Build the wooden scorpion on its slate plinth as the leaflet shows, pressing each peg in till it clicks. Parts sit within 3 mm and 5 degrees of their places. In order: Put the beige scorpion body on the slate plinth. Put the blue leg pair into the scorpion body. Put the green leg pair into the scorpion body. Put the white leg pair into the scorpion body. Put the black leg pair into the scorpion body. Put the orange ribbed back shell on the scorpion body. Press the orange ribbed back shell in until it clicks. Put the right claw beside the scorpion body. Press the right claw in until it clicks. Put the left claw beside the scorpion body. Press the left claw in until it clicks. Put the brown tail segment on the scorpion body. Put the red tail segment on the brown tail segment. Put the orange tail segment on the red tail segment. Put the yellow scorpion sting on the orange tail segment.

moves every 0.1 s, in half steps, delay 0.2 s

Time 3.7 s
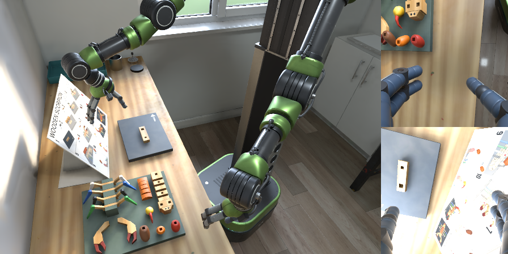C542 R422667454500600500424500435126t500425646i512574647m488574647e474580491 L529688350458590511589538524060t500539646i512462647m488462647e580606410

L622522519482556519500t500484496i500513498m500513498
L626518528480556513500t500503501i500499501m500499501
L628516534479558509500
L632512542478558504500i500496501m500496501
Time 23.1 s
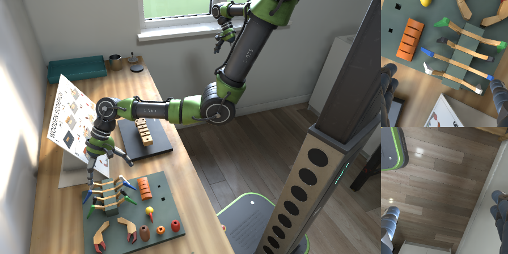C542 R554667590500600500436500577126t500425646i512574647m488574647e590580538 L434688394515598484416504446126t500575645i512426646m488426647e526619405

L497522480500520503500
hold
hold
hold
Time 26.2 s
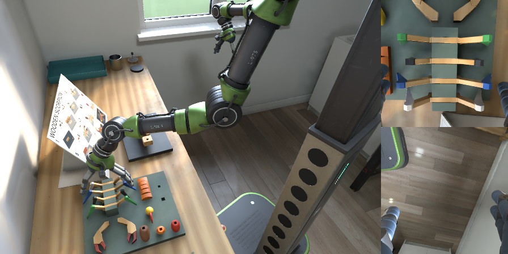C542 R554667590500600500436500577126t500425646i512574647m488574647e590580538 L432698387507598480404501473126t500584640i512417642m488417642e529619403

hold
Lt500497501m500504501
Lt500496502m500506502
Lt500494503m500507502
Lt500493503m500509503
Lt500492503m500510503
Lm500511504
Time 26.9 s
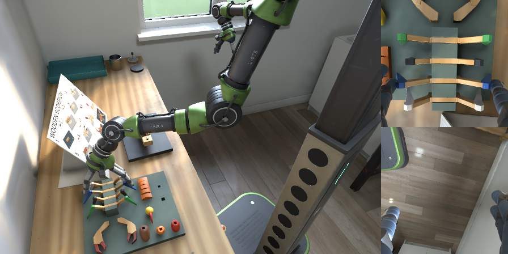C542 R554667590500600500436500577126t500425646i512574647m488574647e590580538 L432698387507598480404501473126t500574646i512417641m488426646e529619403

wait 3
L502496499
L502492499
L502488499
L502488499
hold
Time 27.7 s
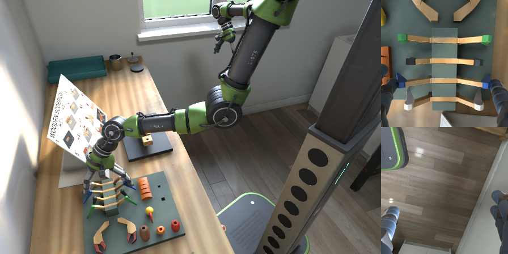C542 R554667590500600500436500577126t500425646i512574647m488574647e590580538 L432698387507598480404501473126t500574646i512417641m488427646e529619403

hold
hold
hold
hold
L502482499
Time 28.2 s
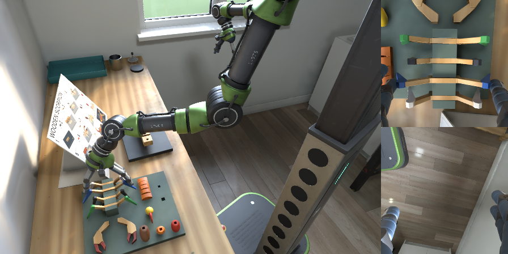C542 R554667590500600500436500577126t500425646i512574647m488574647e590580538 L432697387507598480404501473126t500574646i512417641m488427646e529619403

L502466499
L506442501500494500500
L511426507500482500500
L520414520500456500500
L531412534500428500500
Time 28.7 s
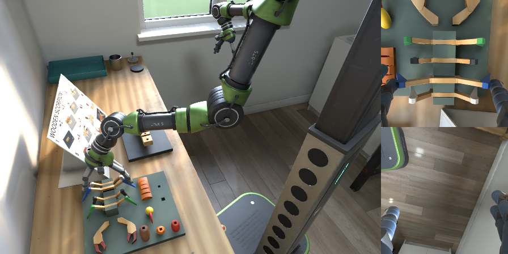C542 R554667590500600500436500577126t500425646i512574647m488574647e590580538 L432693387507598480404501473126t500574646i512417641m488427646e530620403

L543426545500406500500
L549442556500394500500
L551460565500390500500
L550472570500388500500
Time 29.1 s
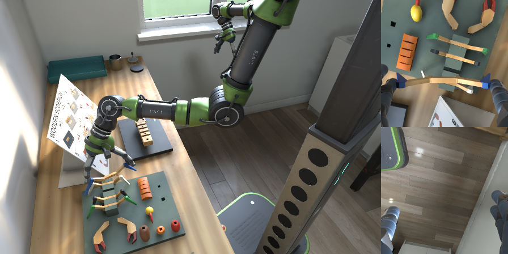C542 R554667590500600500436500577126t500425646i512574647m488574647e590580538 L437679391513598483418501443126t500574646i512417641m488426646e531620405

L551482575499386498500
L543488581501388502500
L507498591510398515500
L468506601517408532500
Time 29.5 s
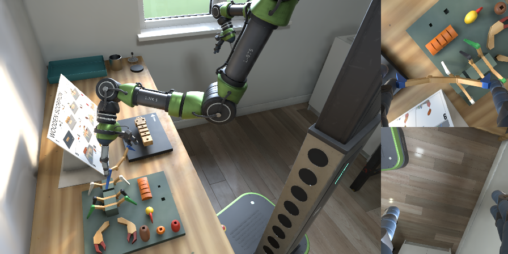C542 R554667590500600500436500577126t500425646i512574647m488574647e590580538 L445674403519598495466501406126t500574646i512417641m488426646e526618408

L443510608526412540500
L438510612535412541500
L448504612540408535500
L459498613544406527500
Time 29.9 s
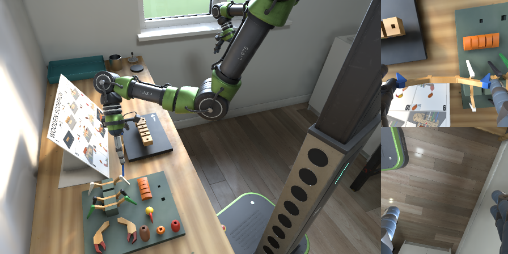C542 R554667590500600500436500577126t500425646i512574647m488574647e590580538 L444675417508599508514506401126t500574646i512417641m488426646e521617410

L474492609545404515500
L489488603546402504500
L507486596545400493500
L522488590541400481500
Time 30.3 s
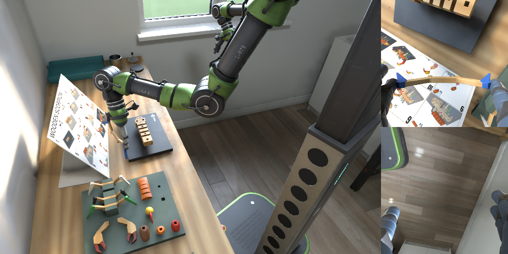C542 R554667590500600500436500577126t500425646i512574647m488574647e590580538 L434675438477594527561535429126t500574646i512417641m488426646e520616412

L541494582534402469500
L559502573528406458500
L584522559515414448500
L600542544504426441500
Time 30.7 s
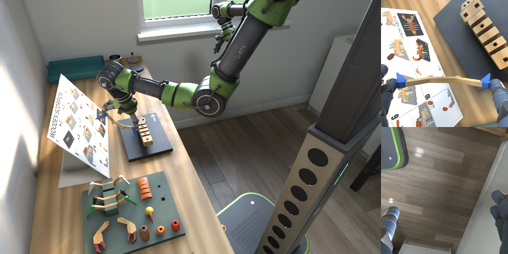C542 R554667590500600500436500577126t500425646i512574647m488574647e590580538 L436674453467589531590540481126t500574646i512417641m488426646e521617413

L598564525498448446500
L581576510495470458500
L551572501496488475500
L526558497497496487500
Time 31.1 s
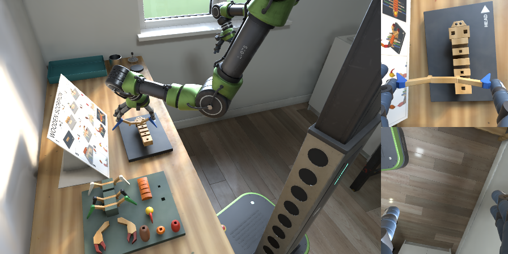C542 R554667590500600500436500577126t500425646i512574647m488574647e590580538 L450679461482596523596512524126t500574646i512417641m488426646e524617413

L509536498
hold
hold
hold
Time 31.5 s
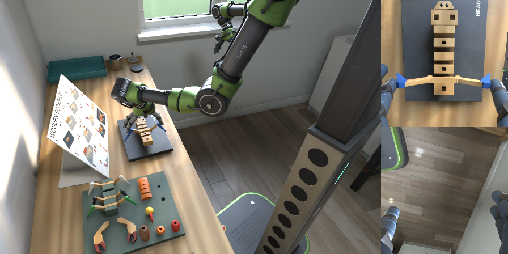C542 R554667590500600500436500577126t500425646i512574647m488574647e590580538 L456690461492598520596501530126t500574646i512417641m488426646e523617414

hold
L503506498
L502512499
L502516499
L502514499
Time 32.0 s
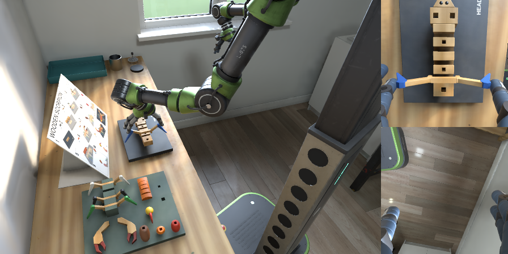C542 R554667590500600500436500577126t500425646i512574647m488574647e590580538 L456691461492598520596501530126t500574646i512417641m488426646e523617414

L502514499
L502514499500498500500
L502514499
L502514499
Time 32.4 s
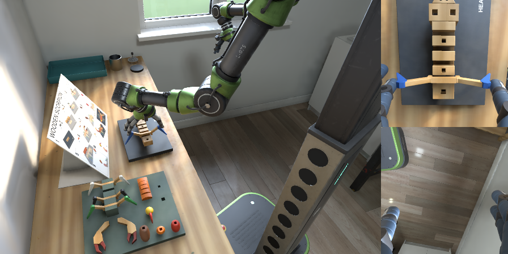C542 R554667590500600500436500577126t500425646i512574647m488574647e590580538 L456694461492598520596501530126t500574646i512417641m488426646e522617414

L502514499
L502514499
L502510499
hold
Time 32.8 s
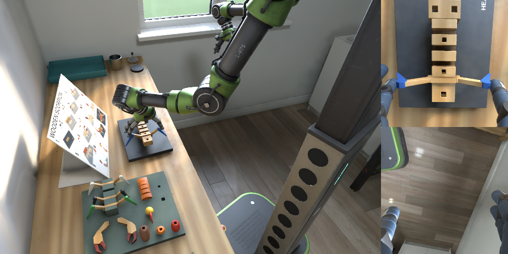C542 R554667590500600500436500577126t500425646i512574647m488574647e590580538 L456696461492598520595501530126t500574646i512417641m488426646e521616415

hold
hold
Lt500499500m500501500
Lt500499500
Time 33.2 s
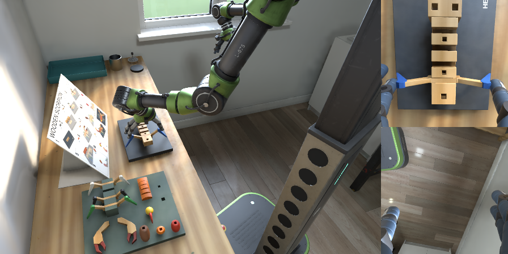C542 R554667590500600500436500577126t500425646i512574647m488574647e590580538 L456698461492598520595501530126t500574646i512417641m488426646e521616415

Lt500501500i500499499m500499500
Lt500502500i500497499m500499500
Lt500503499i500496497m500497499
Lt500504498i500495497m500496498
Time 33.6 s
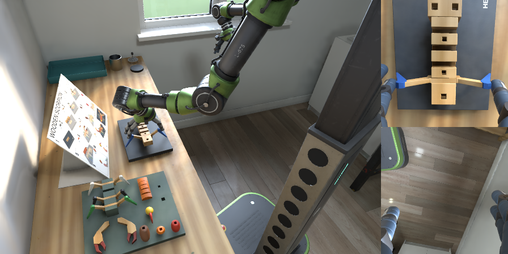C542 R554667590500600500436500577126t500425646i512574647m488574647e590580538 L456698461492598520595501530126t500575645i512416641m488425646e521616415

Lt500513491i500489492m500487491
Lt500521485i500484489m500479486
Lt500522484m500478485
Li500493495m500485490
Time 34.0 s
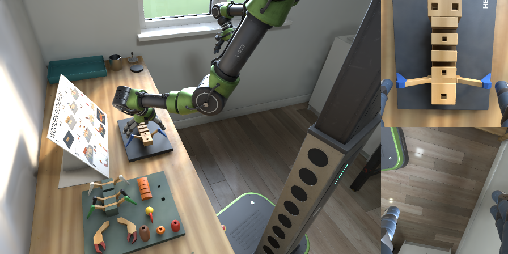C542 R554667590500600500436500577126t500425646i512574647m488574647e590580538 L456698461492598520595501530126t500584640i512408636m488417641e521616415

Lt500507495
hold
L502494499
L502476499500502500500
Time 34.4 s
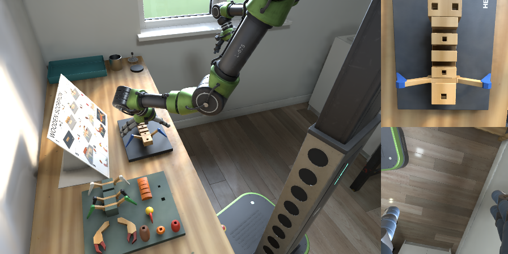C542 R554667590500600500436500577126t500425646i512574647m488574647e590580538 L456698461492598520595501530126t500602627i512398629m488398629e521616415

L499458496501506502500
L486448478503524510500
L468454456504546522500
L452470436503568533500
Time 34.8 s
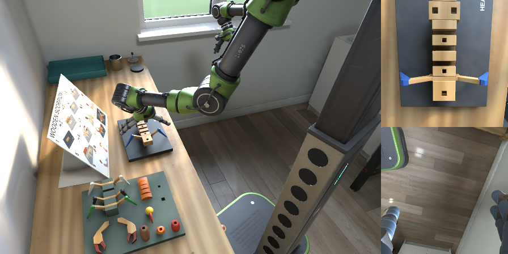C542 R554667590500600500436500577126t500425646i512574647m488574647e590580538 L456694461492598521596502528126t500603627i512398629m488398628e521616415

L445486423500582538500
L451498414493592536500
L463502407488598530500
L481504398482602519500
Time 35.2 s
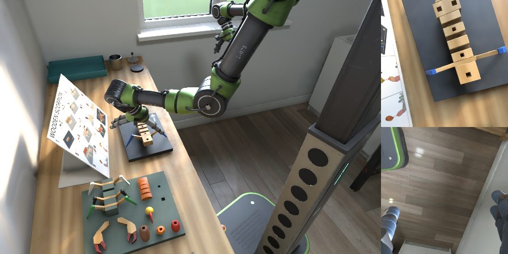C542 R554667590500600500436500577126t500425646i512574647m488574647e590580538 L448689451484595527598519492126t500603627i512398629m488398628e521617413

L496502391478604507500
L513498383474604495500
L528492379473602485500
L544484374475598474500
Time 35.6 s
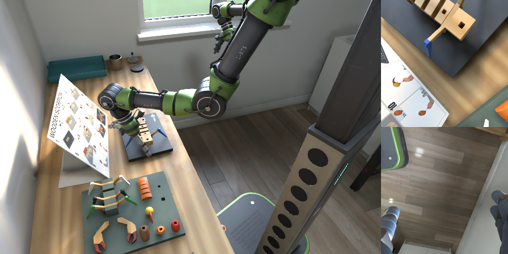C542 R554667590500600500436500577126t500425646i512574647m488574647e590580538 L445690435490596527575525439126t500603627i512398629m488398628e520617411

L553478373476596466500
L541478374480596468500
L521482377486600475500
L493488381490606485500
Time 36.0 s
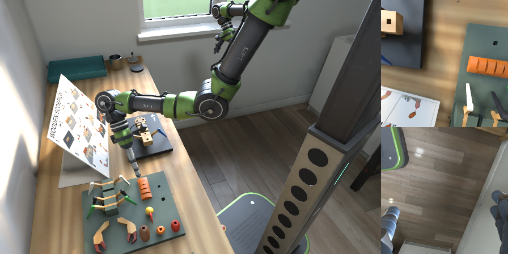C542 R554667590500600500436500577126t500425646i512574647m488574647e590580538 L450688417511598516538510408126t500603627i512398629m488398628e521617409

L476494384494612492500
L463496392495614497500
L458498398494614499500
L455500403496614501500
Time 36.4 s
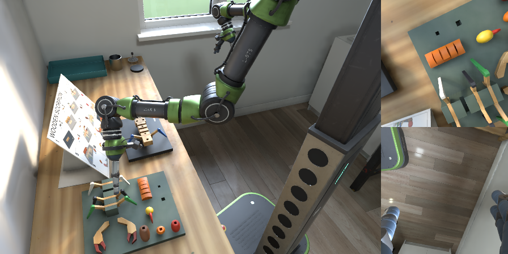C542 R554667590500600500436500577126t500425646i512574647m488574647e590580538 L451686395527596497474504403126t500603627i512398629m488398628e525618406

L455504410497612502500
L457510422497604502500
L462516436497592502500
L471524454498570504500
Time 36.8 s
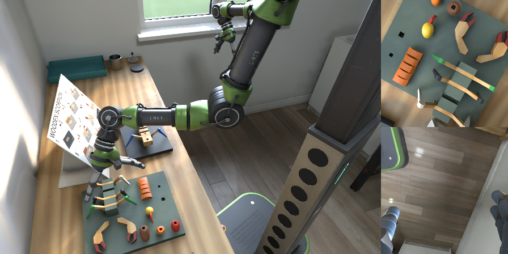C542 R554667590500600500436500577126t500425646i512574647m488574647e590580538 L443687380521596480422504437126t500603627i512398629m488398628e530620403

L482532471500546503500
L490526485500524503500
L496514495
hold
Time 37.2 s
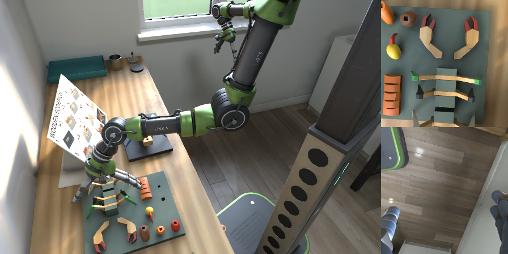C542 R554666590500600500436500577126t500425646i512574647m488574647e590580538 L438691372511596473405503470126t500603627i512398629m488398628e533620402

hold
hold
hold
L502498499
L502500499t500495503i500505503m500505503
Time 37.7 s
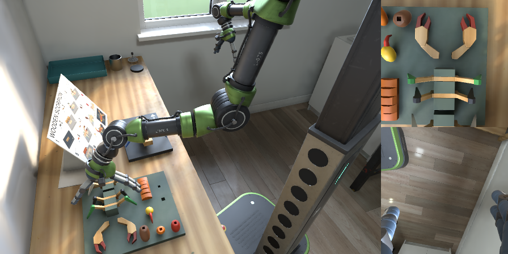C542 R554667590500600500436500577126t500425646i512574647m488574647e590580538 L438692372510596472404502473126t500603627i512398629m488398628e533620401

L502504499t500487509i500513508m500513508
L502510499t500488509i500513509m500513509
L500514500t500488508i500512508m500512508
L500516500498502501500t500488508i500510507m500510507
L502518499t500494504
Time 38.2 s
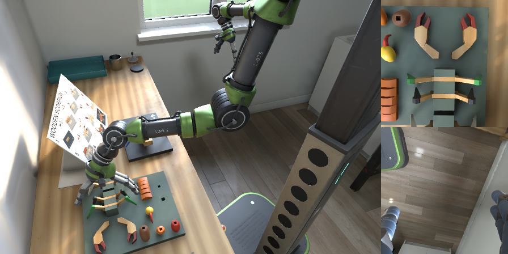C542 R554667590500600500436500577126t500425646i512574647m488574647e590580538 L438693372510596472404502473126t500593634i512408635m488408635e533620401

L503518500t500496503i500506504m500506504
L503518500t500499500i500502501m500502501
L503518500t500490504i500508503m500508503
Lt500497502i500502501m500503501
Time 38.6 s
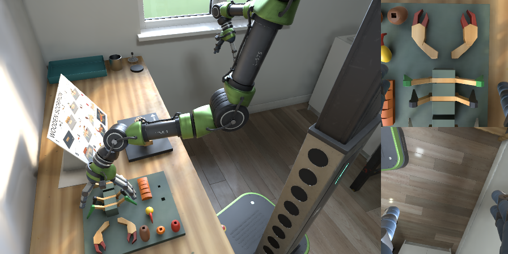C542 R554667590500600500436500577126t500425646i512574647m488574647e590580538 L438696372510595472404502474126t500584641i512418642m488418642e533620401

Lt500493503i500507503m500507503
L502502499t500502500i500499500m500499500
hold
Lm500497499
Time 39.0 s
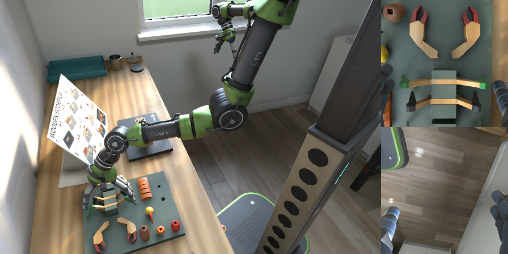C542 R554667590500600500436500577126t500425646i512574647m488574647e590580538 L438698372510595472404502474126t500578643i512423644m488423644e532620401

hold
Lt500489503m500510503
hold
Lt500491502m500509502
Lt500497500
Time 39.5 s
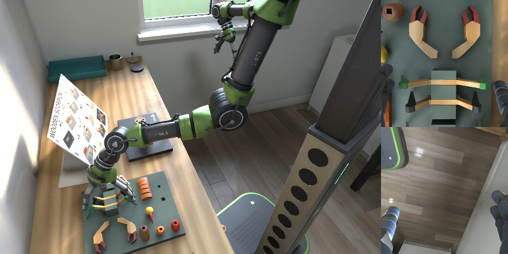C542 R554667590500600500436500577126t500425646i512574647m488574647e590580538 L438699372509595472404502474126t500577644i512422644m488424645e532620401

Lt500496500m500506501
Lt500495500m500508501
Lt500493500m500511501
Lt500493501m500513502
Lt500492503m500514503
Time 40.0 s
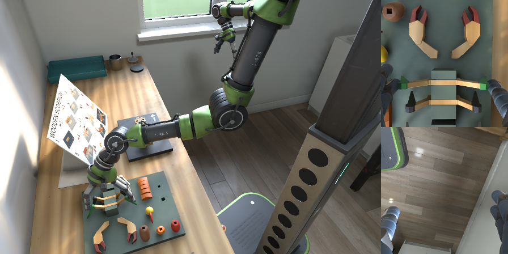C542 R554667590500600500436500577126t500425646i512574647m488574647e590580538 L438699372509595472404502474126t500570644i512422644m488430646e532620401

Lt500491505m500516505
hold
hold
hold
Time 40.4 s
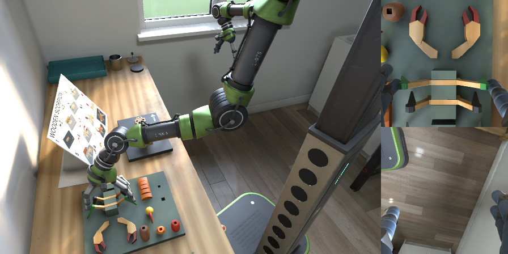C542 R554667590500600500436500577126t500425646i512574647m488574647e590580538 L438699372509595472404502474126t500570645i512422644m488431646e532620401

hold
L502496499
L502494499
L502490499
L502486499
hold
